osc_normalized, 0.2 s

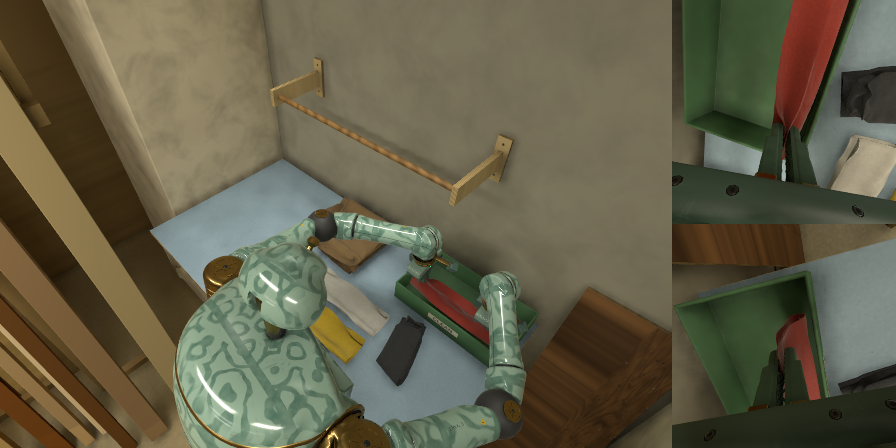R 621 -161 149, 22 2 -98, -97 -10 -22, 4. L 596 67 148, 21 4 -98, -97 -11 -22, 6. Base. Camera -81 -388 1158, 42 57 -70, 79 -62 -2

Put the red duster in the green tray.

[0.009, 0.000, -0.136, -0.005, 0.030, 0.000, 0.89, 0.009, 0.003, -0.132, -0.005, 0.029, 0.000, 0.87, 0.000, 0.000, 0.000]
